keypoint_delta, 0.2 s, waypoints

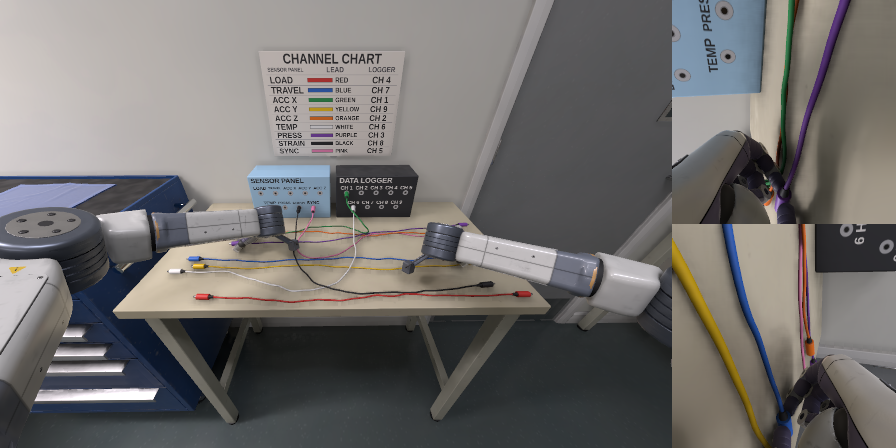R 353 431 475, 74 67 1, -1 0 100, 2, tips 17 33 106, 18 58 108, 6 43 73, -10 40 65, -21 40 59. L -305 431 534, -74 67 -8, 12 1 -99, 4, tips 17 -32 106, 18 -59 107, 7 -44 74, -10 -40 66, -21 -39 59. Base. Head 0 34. Camera 433, 0 55 83, 100 0 0

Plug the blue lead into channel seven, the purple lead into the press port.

R500495500500500504500500495t501509497i502492496m500500497r500500497l501500497 L500496500499500504501500495t501491496i502509496m500500497r500500497l501500497 B500500500 E501501
